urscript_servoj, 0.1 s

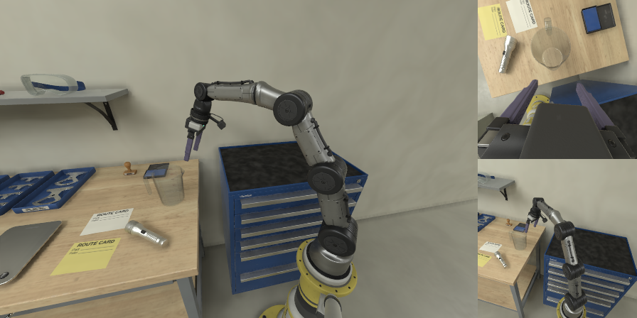R joints 1 21 6 65 9 70 -28, 543 23 231, 30 14 -94, 42 -91 0, 80. Camera 51 424 534, 49 -73 -48, -83 -56 0
servoj([0.0212, 0.3735, 0.1112, 1.1371, 0.1542, 1.2158, -0.4814])
rq_move(0)

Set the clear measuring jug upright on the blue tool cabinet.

servoj([-0.0215, 0.4787, 0.1037, 1.0398, 0.1859, 1.1711, -0.5108])
